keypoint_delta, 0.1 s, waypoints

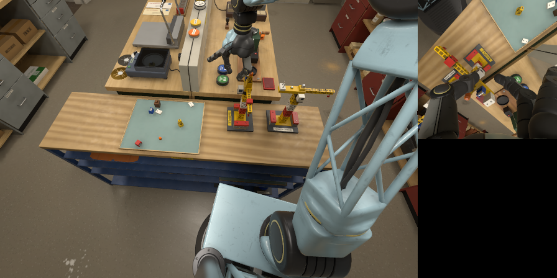R 109 523 618, -2 100 0, -68 -1 73, 31, tips 0 -29 175, 30 123 159, 0 25 178, -30 124 158. Base. Camera 1698, 0 87 49, 100 0 0

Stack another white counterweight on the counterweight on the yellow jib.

R481524507508501501492501496t500500501i500502498m500501500r500502499 B500500500
